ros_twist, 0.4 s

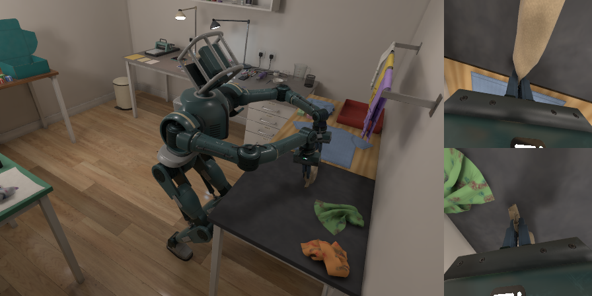R 556 68 839, 22 2 -97, -97 1 -22, 5. L 558 287 839, 22 -2 -98, -98 1 -22, 4. Base. Camera 635 -940 1592, -38 73 -57, 86 50 6

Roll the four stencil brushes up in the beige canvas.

right_twist: {linear: {x: 0.073, y: 0.021, z: -0.056}, angular: {x: -0.02, y: -0.20, z: 0.00}}
right_gripper: {position: 0.000}
left_twist: {linear: {x: 0.072, y: 0.019, z: -0.056}, angular: {x: -0.01, y: -0.19, z: 0.00}}
left_gripper: {position: 0.000}
cmd_vel: {linear: {x: 0.000, y: 0.000}, angular: {z: 0.000}}
